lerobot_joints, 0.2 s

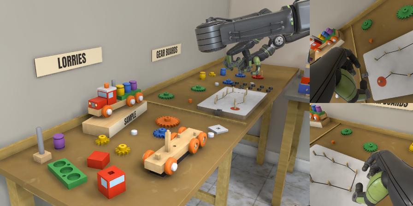R joints 79 57 -107 105 96 -19 25, 458 -123 903, -22 54 -82, 92 38 1, 18, tips 17 24 106, 17 70 108, 6 44 74, -10 41 65, -21 39 59. L joints 73 35 -81 135 51 -115 116, 361 117 974, -10 -3 -99, -89 -44 10, 18, tips 17 -24 107, 17 -70 108, 6 -44 74, -10 -40 66, -21 -39 60. Torso joints 456. Base. Camera -271 1122 1244, 70 -63 -34, -66 -75 1
{"right_j1.pos": 79.1, "right_j2.pos": 56.5, "right_j3.pos": -106.6, "right_j4.pos": 104.7, "right_j5.pos": 96.3, "right_j6.pos": -18.7, "right_j7.pos": 25.4, "right_grip.pos": 19, "right_thumb_x.pos": 17.0, "right_thumb_y.pos": 23.9, "right_thumb_z.pos": 106.4, "right_index_x.pos": 17.0, "right_index_y.pos": 70.1, "right_index_z.pos": 108.1, "right_middle_x.pos": 6.4, "right_middle_y.pos": 43.6, "right_middle_z.pos": 73.8, "right_ring_x.pos": -10.1, "right_ring_y.pos": 40.7, "right_ring_z.pos": 65.4, "right_little_x.pos": -21.2, "right_little_y.pos": 39.4, "right_little_z.pos": 59.2, "left_j1.pos": 72.8, "left_j2.pos": 34.8, "left_j3.pos": -81.2, "left_j4.pos": 134.7, "left_j5.pos": 51.3, "left_j6.pos": -115.4, "left_j7.pos": 115.8, "left_grip.pos": 19, "left_thumb_x.pos": 16.9, "left_thumb_y.pos": -23.8, "left_thumb_z.pos": 106.9, "left_index_x.pos": 17.1, "left_index_y.pos": -70.3, "left_index_z.pos": 107.8, "left_middle_x.pos": 6.3, "left_middle_y.pos": -43.8, "left_middle_z.pos": 74.2, "left_ring_x.pos": -9.9, "left_ring_y.pos": -40.0, "left_ring_z.pos": 65.9, "left_little_x.pos": -21.4, "left_little_y.pos": -38.8, "left_little_z.pos": 59.7, "t1.pos": 456.4, "forward.pos": 0.0, "left.pos": 0.0, "turn_left.pos": 0.0}

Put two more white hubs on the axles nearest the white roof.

{"right_j1.pos": 79.2, "right_j2.pos": 56.2, "right_j3.pos": -106.7, "right_j4.pos": 104.4, "right_j5.pos": 96.1, "right_j6.pos": -18.8, "right_j7.pos": 25.6, "right_grip.pos": 19, "right_thumb_x.pos": 17.1, "right_thumb_y.pos": 23.7, "right_thumb_z.pos": 106.4, "right_index_x.pos": 17.1, "right_index_y.pos": 70.2, "right_index_z.pos": 108.0, "right_middle_x.pos": 6.4, "right_middle_y.pos": 43.7, "right_middle_z.pos": 73.9, "right_ring_x.pos": -10.2, "right_ring_y.pos": 40.7, "right_ring_z.pos": 64.8, "right_little_x.pos": -21.0, "right_little_y.pos": 38.8, "right_little_z.pos": 59.5, "left_j1.pos": 72.7, "left_j2.pos": 35.2, "left_j3.pos": -81.2, "left_j4.pos": 134.6, "left_j5.pos": 51.2, "left_j6.pos": -114.9, "left_j7.pos": 115.5, "left_grip.pos": 19, "left_thumb_x.pos": 16.9, "left_thumb_y.pos": -23.7, "left_thumb_z.pos": 106.9, "left_index_x.pos": 17.1, "left_index_y.pos": -70.3, "left_index_z.pos": 107.7, "left_middle_x.pos": 6.3, "left_middle_y.pos": -43.8, "left_middle_z.pos": 74.3, "left_ring_x.pos": -9.9, "left_ring_y.pos": -40.0, "left_ring_z.pos": 66.0, "left_little_x.pos": -21.2, "left_little_y.pos": -38.9, "left_little_z.pos": 60.0, "t1.pos": 456.4, "forward.pos": -5.3, "left.pos": -8.9, "turn_left.pos": -1.6}
